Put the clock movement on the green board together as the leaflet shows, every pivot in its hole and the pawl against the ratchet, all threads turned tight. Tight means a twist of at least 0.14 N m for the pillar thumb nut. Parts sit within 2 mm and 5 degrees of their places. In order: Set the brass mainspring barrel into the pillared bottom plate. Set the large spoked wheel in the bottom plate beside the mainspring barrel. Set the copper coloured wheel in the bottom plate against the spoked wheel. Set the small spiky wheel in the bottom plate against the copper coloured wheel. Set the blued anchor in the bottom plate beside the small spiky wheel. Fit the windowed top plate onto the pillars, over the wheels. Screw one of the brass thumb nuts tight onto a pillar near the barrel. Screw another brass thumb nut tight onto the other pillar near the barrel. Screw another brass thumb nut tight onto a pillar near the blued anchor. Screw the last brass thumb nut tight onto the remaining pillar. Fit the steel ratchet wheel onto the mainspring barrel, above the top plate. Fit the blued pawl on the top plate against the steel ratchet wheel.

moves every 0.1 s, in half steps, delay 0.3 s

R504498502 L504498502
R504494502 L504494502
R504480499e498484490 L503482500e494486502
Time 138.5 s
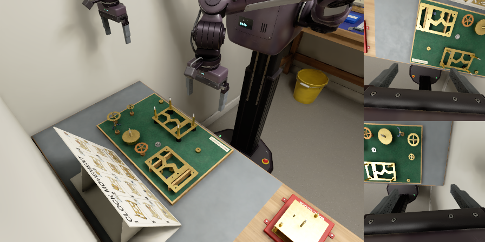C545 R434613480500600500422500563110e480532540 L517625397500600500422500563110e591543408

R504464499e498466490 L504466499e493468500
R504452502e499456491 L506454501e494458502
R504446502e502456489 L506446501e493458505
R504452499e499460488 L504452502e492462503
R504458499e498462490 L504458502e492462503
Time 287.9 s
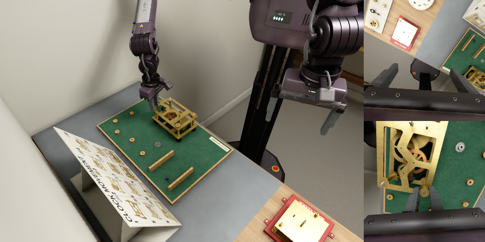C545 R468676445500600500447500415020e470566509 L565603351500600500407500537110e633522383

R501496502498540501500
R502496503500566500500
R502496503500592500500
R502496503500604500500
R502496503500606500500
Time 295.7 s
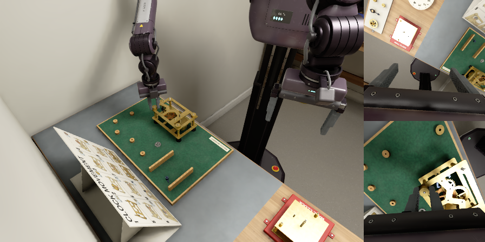C545 R467676446500600500597500525020e470567509 L565603351500600500407500537110e633522383

R503496500500566500500
R503496500498592501500
R503496500498604501500
R503496500500606500500
R503496500500606500500
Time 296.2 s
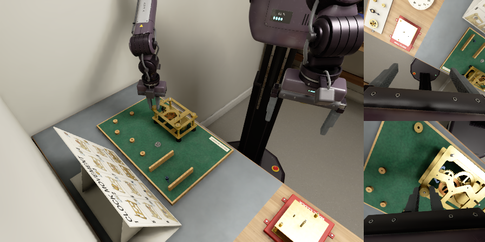C545 R468676446500600500598500481020e470567509 L565603351500600500407500537110e633522383

R503496500498606501500
R503496500498606501500
R501496502500606500500
R501496502500608500500
R501496502498608501500
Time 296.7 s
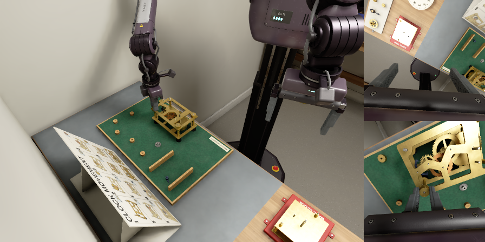C545 R468676445500600500536500407020e470567509 L565603351500600500407500537110e633522383

R501496502498606501500
R501496502500606500500
R501496502500608500500
R501496502500608500500
R502496503500606500500
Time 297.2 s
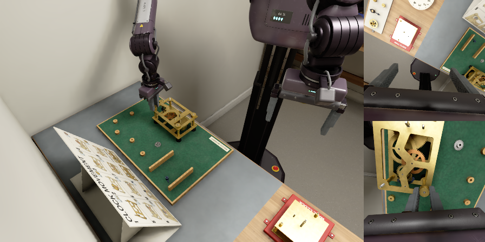C545 R468676445500600500439500421020e470567509 L565603351500600500407500537110e633522383

R502496503500606500500
R504496502500606500500
R504496502500606500500
R504496502500606500500
R504496502498608501500
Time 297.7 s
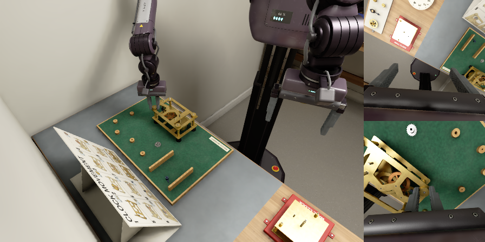C545 R467676445500600500401500512020e470567509 L565603351500600500407500537110e633522383

R504496502498608501500
R504496502500598500500
R504496502500560500500
R504496502500522500500
hold
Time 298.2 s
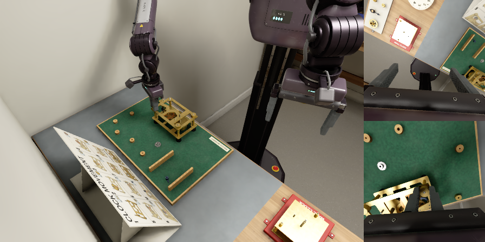C545 R467676445499600500459500591020e470567509 L565603351500600500407500537110e633522383

hold
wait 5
R504494502500498500510
R504494502500498500506
R504494502500500500500
hold
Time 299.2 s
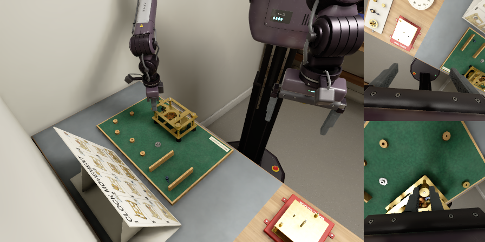C545 R467676445499600500486500599020e470567509 L565603351500600500407500537110e633522383

hold
hold
hold
R503500500
R503494500
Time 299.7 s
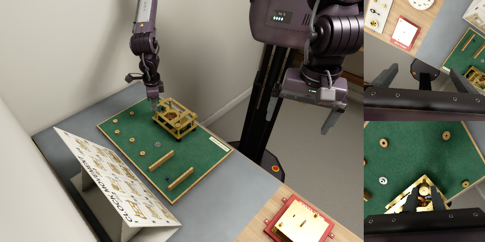C545 R468675446500600500485500599026e470567509 L566603351500600500407500537110e633522383

R504482502
R504480502500476500500
R502488503500436500500
R501496502500410500500
R503498500500400500500
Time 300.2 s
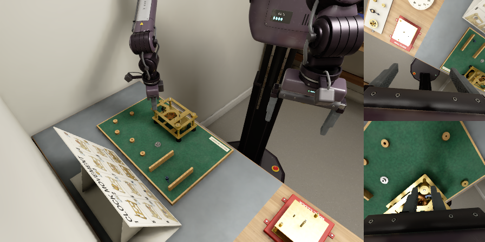C545 R468673445500600500482500598026e470566509 L565603351500600500407500537110e633522383

R503500500501398502500
R504498502501400502500
R504498502500400500500
R502498503500398500500
R501498502501398502500
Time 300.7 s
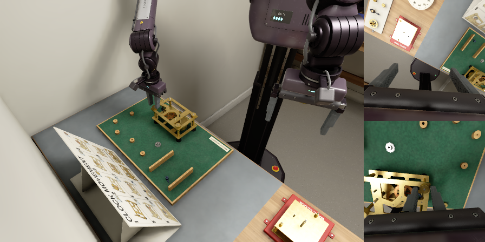C545 R468673445499600500413500549026e470565510 L565603351500600500407500537110e633522383

R503498500501400502500
R503498500500400500500
R501498502500400500500
R501498502501400502500
R504498502501398502500
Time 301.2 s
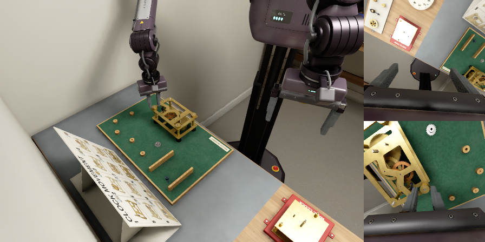C545 R468673445500600500410500456026e470565510 L565603351500600500407500537110e633522383

R504498502500398500500
R503498500500400500500
R503498500500424500500
R501498502500464500500
R502498503500490500500
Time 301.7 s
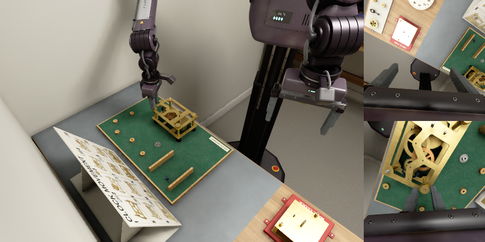C545 R468673446500600500486500401026e470565510 L565603351500600500407500537110e633522383

hold
R504498502
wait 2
R503500500
hold
R501498502
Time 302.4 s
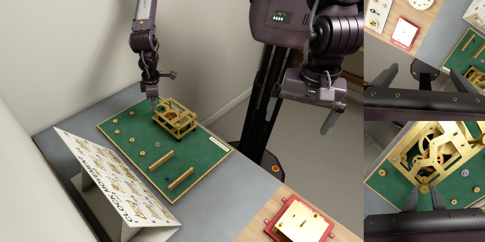C545 R468673446500600500512500401026e470565510 L565603351500600500407500537110e633522383

hold
hold
R503498500500500500485
hold
hold
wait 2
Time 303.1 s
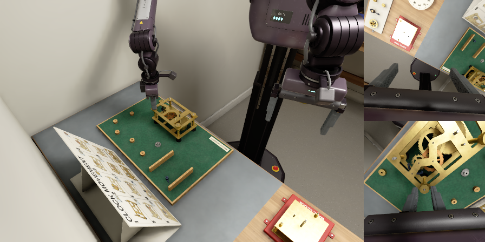C545 R467673445500600500512500401026e470566510 L565603351500600500407500537110e633522383

hold
R504502502
R504506502
R502510503
R501512502
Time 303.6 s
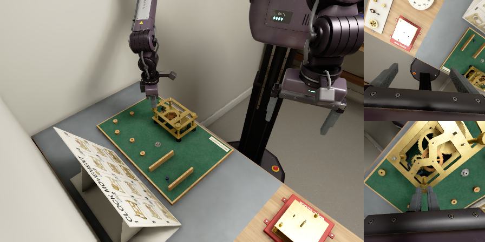C545 R467673445500600500512500401011e470566510 L565603351500600500407500537110e633522383

R501516502501506502500
R501518502500532500500
R501520502500558500500
R501520502500570500500
R502520503500574500500
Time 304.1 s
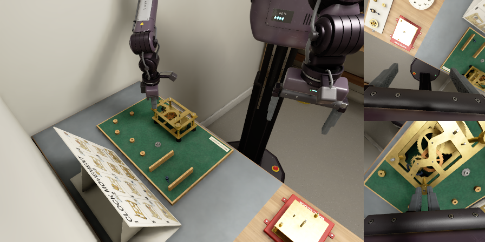C545 R468674445499600500507500400011e470567509 L566603351500600500407500537110e633522383

R502520503500574500500
R502520503499572498500
R502520503499572498500
R502518503500574500500
R502518503500574500500
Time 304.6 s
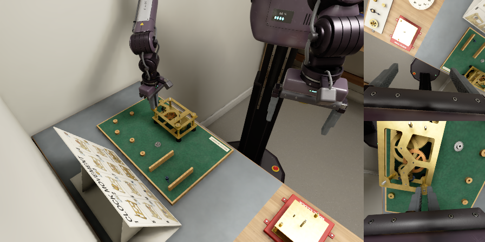C545 R468674445499600500444500417011e470567509 L566603351500600500407500537110e632522383

R502520503498572501500
R502520503498574501500
R502520503500574500500
R502520503500574500500
R504520502500574500500
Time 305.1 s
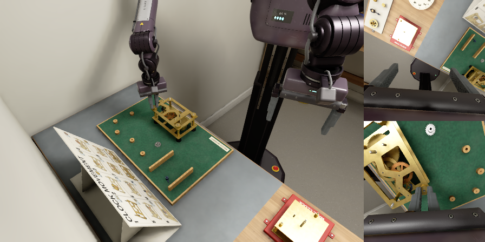C545 R467674445500600500406500465011e470567509 L566603351500600500407500537110e632522383

R504520502500572500500
R503520500498574501500
R503520500498574501500
R500520500500574500500
R500520500500574500500
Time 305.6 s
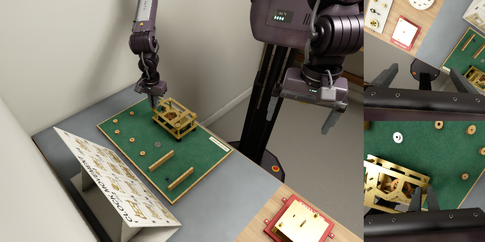C545 R468674446500600500408500540011e470567509 L566603351500600500407500537110e632522383

R500520497498570501500
R500520500501544502500
R500520500500516500500
hold
hold
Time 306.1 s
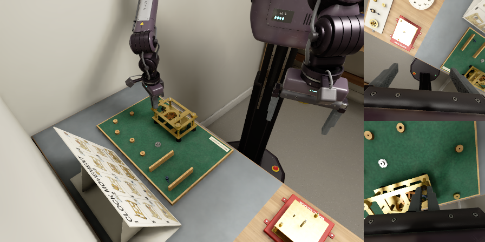C545 R468674446500600500451500587011e470567509 L566603351500600500407500537110e632522383

R501490504500502500515
R503480508500496500500
R505480521500470503500
R509484540500442503500
R511488551500428500500
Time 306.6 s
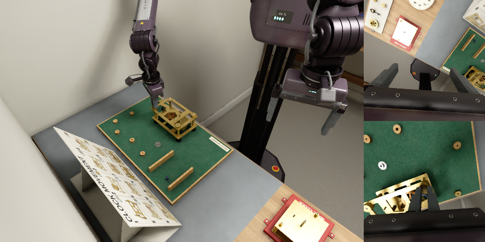C545 R468673446500600500453500588011e470566509 L566603351500600500407500537110e632522384

R511494554500426500500
R507498551500428500500
R503500549500428500500
R504502551500426500500
R505504550500426500500
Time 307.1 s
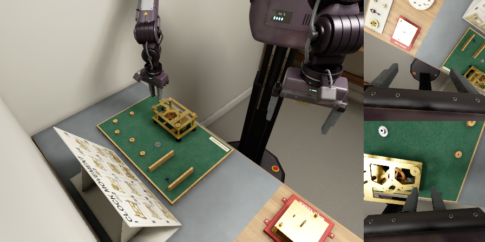C545 R469670456500600500416499553026e472553514 L566603351500600500407500537110e633522383

R507510549501428502500
R509516548501428502500
R505524543500426500500
R504532537500426500500
R502540528500426500500
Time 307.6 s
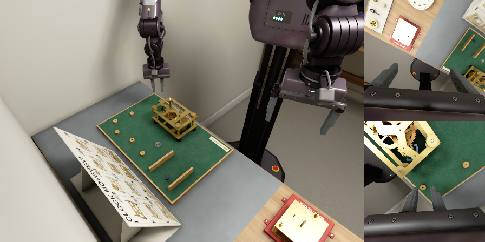C545 R470672471499600500402499479026e475542515 L565603351500600500407500537110e633522383

R504544519500426500500
R504544512501428502500
R503540508501428502500
R502530503500426500500
R504520502500432500500
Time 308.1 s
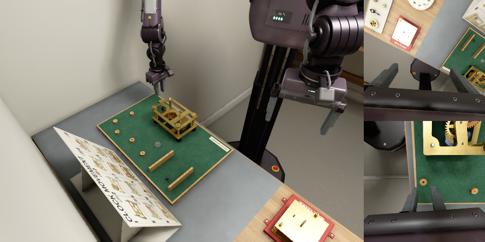C545 R471683479500600500440500420026e474544512 L565603351500600500407500537110e633522383

R504508502500458500500
hold
hold
R503500500
hold
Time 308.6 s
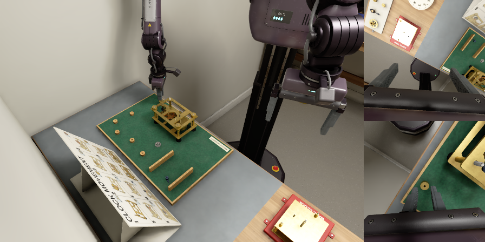C545 R471689479500600500488500401026e472551511 L565603351500600500407500537110e633522383

hold
R503504500500498500500
R503512500
R503522500
R501530502
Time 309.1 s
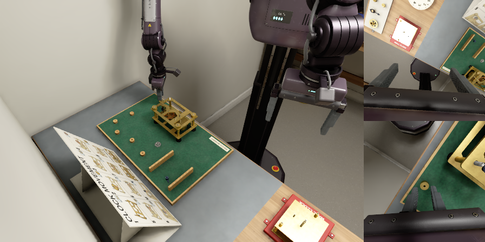C545 R471690479500600500489500401026e472551511 L565603351500600500407500537110e633522383

R501526502
R501516502
R503506500
hold
hold
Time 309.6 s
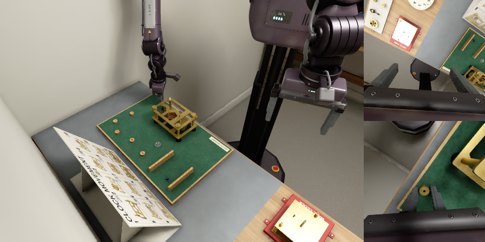C545 R470696479500600500490500401026e471557511 L565603351500600500407500537110e633522383

R501498502500500500474
hold
hold
hold
hold
hold
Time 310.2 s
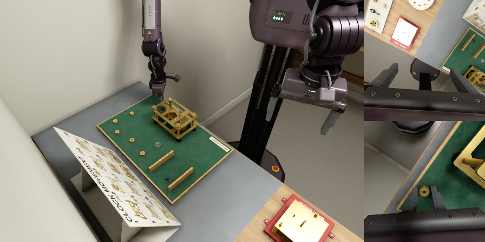C545 R470697479500600500490500401026e471559512 L565603351500600500407500537110e633522383

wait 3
R503490500
R503482500
R503474500
R506470501
R504466499
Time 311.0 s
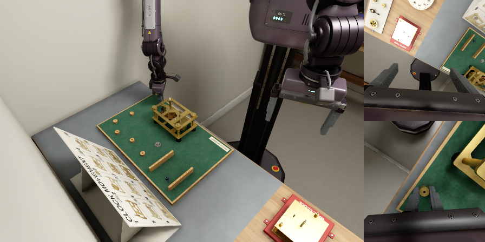C545 R470697479500600500490500401020e471558512 L565603351500600500407500537110e633522383

R504464499
R505464497
R507466495500492500500
R508466494500458500500
R509466492500422500500
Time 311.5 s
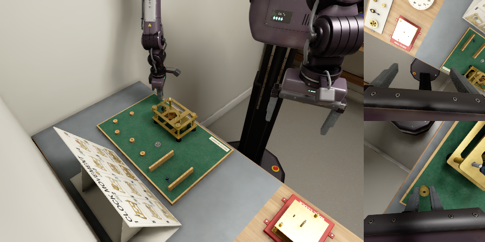C545 R471689479500600500490500401020e472550511 L565603351500600500407500537110e633522383

R510468490500406500500
R512470486500404500500
R516472484500404500500
R516474481500404500500
R518478480500404500500
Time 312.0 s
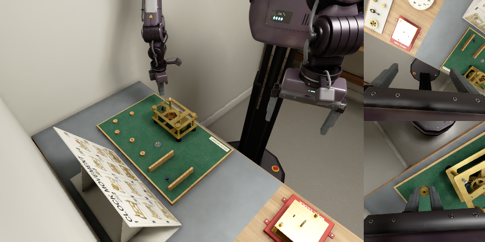C545 R472679476500600500539500408020e474541509 L565603351500600500407500537110e633522383

R520482479500404500500
R520486476500406500500
R521488474500404500500
R522490475500404500500
R522494475500404500500
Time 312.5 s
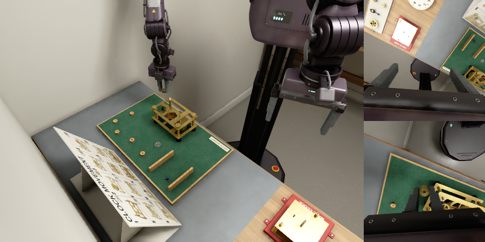C545 R476673471500600500597500476020e474536506 L565603351500600500407500537110e633522383

R520496476500404500500
R518496480500404500500
R512498486500404500500
R509498492500412500500
R505498497500446500500
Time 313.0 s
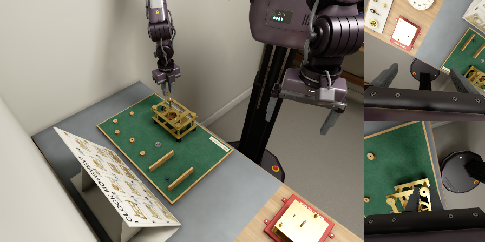C545 R481671464500600500583500556020e473537502 L565603351500600500407500537110e633522383

R504498499498482501500
hold
R502496503500500500500
hold
hold
